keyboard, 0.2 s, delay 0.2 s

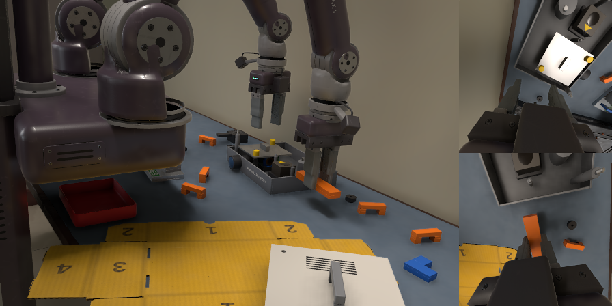R 183 303 790, -1 100 1, 91 1 41, 23. L 106 266 1078, 0 100 1, -75 0 -66, 58. Base. Camera 360, 2 31 95, 100 -6 0

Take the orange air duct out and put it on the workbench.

R> f14 x23 L> d2 f7 s5 e3
